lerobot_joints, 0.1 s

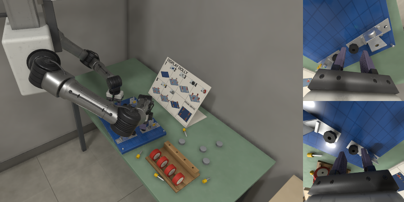R joints 63 42 -97 95 67 -68 -86, 485 -225 79, 0 0 -100, 58 82 0, 40. L joints 41 17 -78 102 44 -95 133, 374 -1 78, 0 0 -100, -82 58 0, 40. Torso joints 482. Base. Camera 114 -1117 1052, 32 70 -63, 93 -37 6
{"right_j1.pos": 63.3, "right_j2.pos": 42.4, "right_j3.pos": -96.5, "right_j4.pos": 95.3, "right_j5.pos": 66.6, "right_j6.pos": -68.2, "right_j7.pos": -86.3, "right_grip.pos": 43, "left_j1.pos": 41.2, "left_j2.pos": 16.9, "left_j3.pos": -78.0, "left_j4.pos": 102.3, "left_j5.pos": 43.9, "left_j6.pos": -94.6, "left_j7.pos": 133.2, "left_grip.pos": 43, "t1.pos": 482.3, "forward.pos": 0.0, "left.pos": 0.0, "turn_left.pos": 0.0}

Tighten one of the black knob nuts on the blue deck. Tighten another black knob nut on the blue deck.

{"right_j1.pos": 63.0, "right_j2.pos": 41.5, "right_j3.pos": -97.8, "right_j4.pos": 93.3, "right_j5.pos": 66.4, "right_j6.pos": -66.4, "right_j7.pos": -86.2, "right_grip.pos": 43, "left_j1.pos": 40.4, "left_j2.pos": 16.6, "left_j3.pos": -78.5, "left_j4.pos": 100.6, "left_j5.pos": 42.9, "left_j6.pos": -93.1, "left_j7.pos": 132.6, "left_grip.pos": 43, "t1.pos": 481.5, "forward.pos": -0.1, "left.pos": 0.0, "turn_left.pos": 0.0}
